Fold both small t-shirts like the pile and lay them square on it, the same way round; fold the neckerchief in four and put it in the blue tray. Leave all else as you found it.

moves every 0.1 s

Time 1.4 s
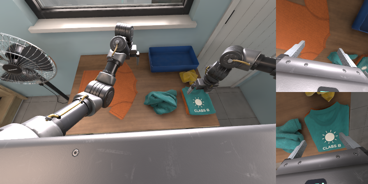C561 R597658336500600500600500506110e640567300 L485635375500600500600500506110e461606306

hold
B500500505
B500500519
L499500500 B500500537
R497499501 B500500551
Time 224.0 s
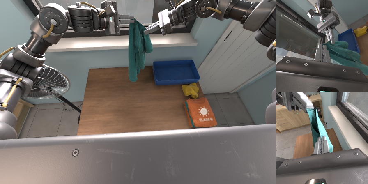C561 R510587387413550501499495600003e606544330 L496570382581528552504586449003e395579314

R516484503500500490500
R514482502500500490500
R511481502500500490500
R509480501500500491500
R507479501500500491500
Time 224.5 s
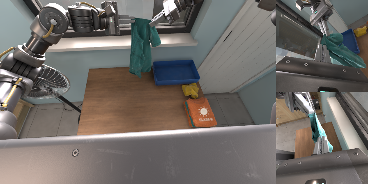C561 R517578388422563501498495600003e604531329 L496570382581528552504586449003e395579314

R506479501500500492500
R504479500500499493500
R503484500500500494500
R502489500500500496500
hold
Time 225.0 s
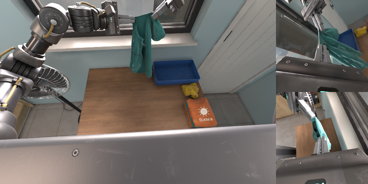C561 R518570388429571501497495600003e600520329 L496570382581527552504586449003e395579314

L500500500
hold
hold
hold
hold
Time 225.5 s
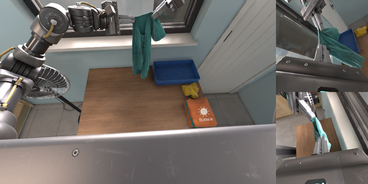C561 R518570388429571501497495600003e599520328 L496570383581527552504586449003e395579314

R500499500
hold
hold
hold
hold
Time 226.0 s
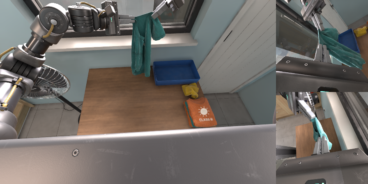C561 R518570388429571501497495600003e599520328 L496570382581527552504586449003e395579314

hold
hold
hold
hold
hold
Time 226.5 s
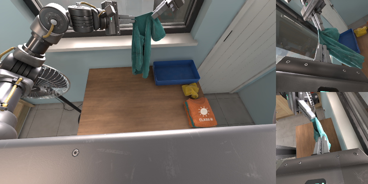C561 R518570388429571501497495600003e599520328 L496570383581527552504586449003e395579314

hold
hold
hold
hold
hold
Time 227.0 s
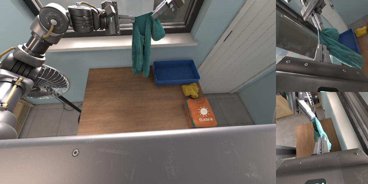C561 R518570388429571501497495600003e599520328 L496570383581527552504586449003e395579314

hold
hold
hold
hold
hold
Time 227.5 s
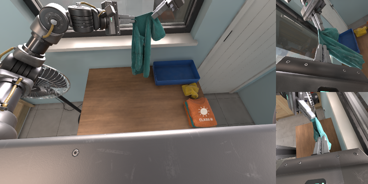C561 R518570388429571501497495600003e599520328 L496570383581527552504586449003e395579314

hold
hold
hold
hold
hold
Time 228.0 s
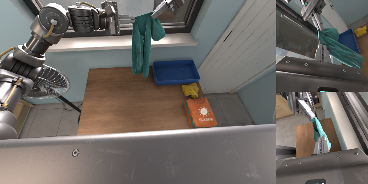C561 R518570388429571501497495600003e599520328 L496570383581527552504586449003e395579314

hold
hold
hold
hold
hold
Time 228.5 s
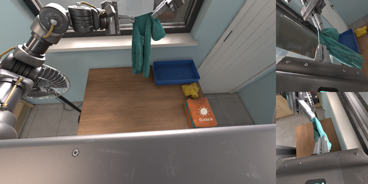C561 R518570388429571501497495600003e599520328 L496570383581527552504586449003e395579314

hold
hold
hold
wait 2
L501501497500501500500
L504503495500502500500
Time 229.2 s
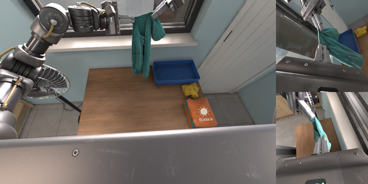C561 R518570388429571501497495600003e599520328 L496570382581527552503586449003e395579314

L508506492500503500500
L511509489500504500500
L512510489500505500500
L512511490500506500500
L512512492500506500500
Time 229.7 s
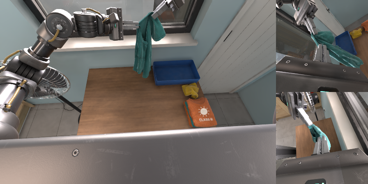C561 R518570388429571501497495600003e599520328 L501574378585528545499586449003e397582314

L512513492500505500500
L511514493500504500500
L510515494500504500500
L508512496500504500500
L506509497500503500521
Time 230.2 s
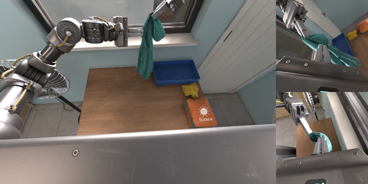C561 R518570388429571501497495600003e599520328 L507581375588527539495586450003e400586313

L503505499
hold
hold
hold
hold
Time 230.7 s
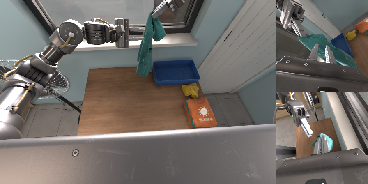C561 R518570388429571501497495600003e599520328 L507582375589527538495586450024e400586313

hold
L497500498
L493500496
L487499494
L484498493
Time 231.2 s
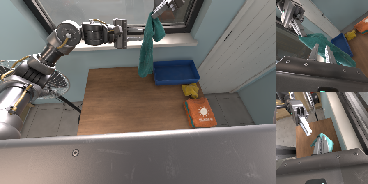C561 R518570388429571501497495600003e599520328 L505582373588527538495586450024e398586312

L480498492
L479498491
L480498492
L483498493
L490498495
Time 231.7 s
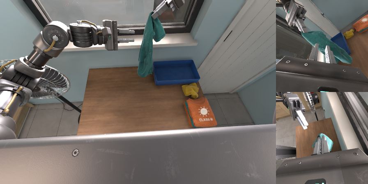C561 R518570388429571501497495600003e599520328 L495581369588527538495586450024e389586307

L496499498
hold
hold
hold
hold
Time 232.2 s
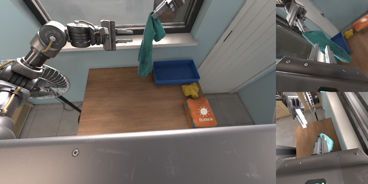C561 R518570388429571501497495600003e599520328 L494581369589527538495586450024e388586307

hold
hold
hold
hold
hold
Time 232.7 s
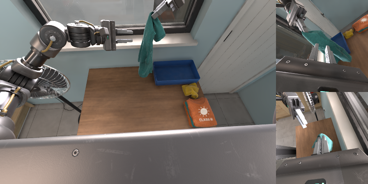C561 R518570388429571501497495600003e599520328 L494581369589527538495586450024e388586307

hold
hold
hold
hold
hold
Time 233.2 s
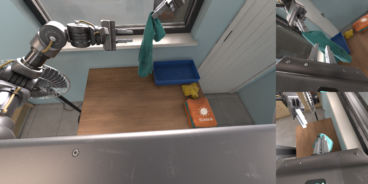C561 R518570388429571501497495600003e599520328 L494581369589527538495586450024e388586307

hold
hold
hold
hold
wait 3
R500500500500501500500 L500501499499500500500
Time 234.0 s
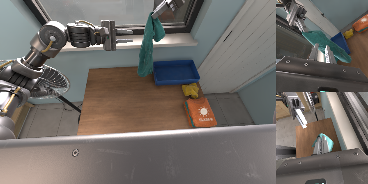C561 R518570388429571501497495600003e599520328 L494581369589527538495586450024e388586307

L500502499499499499500
R500500499500503500500 L499503498498498498500
R499499499500505500500 L499505498497497497500
R499499499500506500500 L499508496495496496500
R499499499500507500500 L500510496495494495500
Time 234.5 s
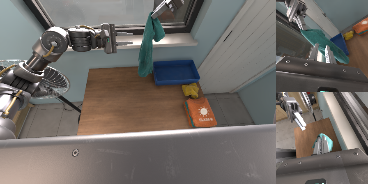C561 R518570388430571506504496600003e601520328 L494584368588525540501583445024e388589305

R498499499500509500500 L499512496494493494500
R498499500500511500500 L499513495493492494500e498516487
R498500500500512500500 L499514495492492493500
R498500499500512500500 L500516495492492493500
R498500499500512500500 L500517495492492493500
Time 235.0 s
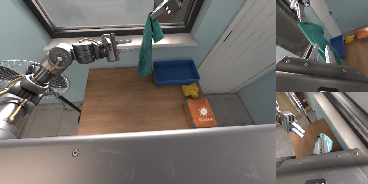C561 R517570388432571520524496597003e606522326 L494592366584521549519574436024e388598298

R498499500500512501500 L500516495492491493500
R498500500500512500500 L500516495492491493500
R498499499501512500500e503496497 L500516495492492493503
R498499499501512500500 L500516495492492492500
R498499499500512500500 L500517496492491492500
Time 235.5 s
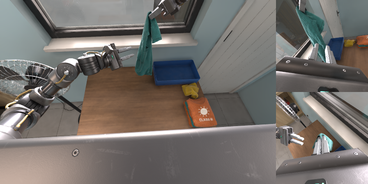C561 R516570388438571534544495590003e608521325 L494600363579519559538561430027e390609290

R498499500500512500500 L500517496492491493500
R498499500500512500500 L500517496492491493500
R498500500500512500500 L500517497492492493500
R498500500500512500500 L501517497492492493500
R498500499500512500500 L502517497492491493500
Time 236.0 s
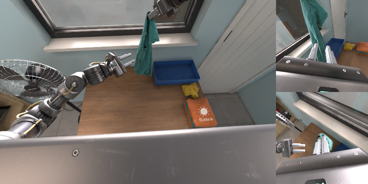C561 R515570388446571546561495579003e606520326 L494608362572518567555545430027e395618281

R498500499500512500500 L502517496492491493500
R498499499500512500500 L503517496492491493500
R498499500500512500500 L503517497492491493500
R497500500500512500500 L503518498492492493500
R497500500500512500500 L503518498492492493500
